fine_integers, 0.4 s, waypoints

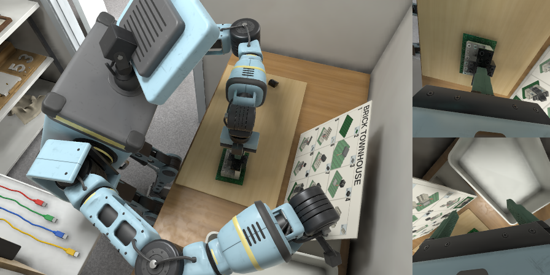R 619 -268 214, 0 -1 -100, -52 -85 1, 110. L 446 -3 102, 0 0 -100, 100 -3 0, 0. Base. Camera 490 -487 986, -16 51 -85, 97 23 -4
61865,-26800,21415,30120,-8529,-28,11000,44572,-322,10193,22469,21881,18,0,0,0,0

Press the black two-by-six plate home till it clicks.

61999,-26812,21279,30161,-8540,-106,11000,44533,-249,10895,22426,22069,93,11,-18,37,1
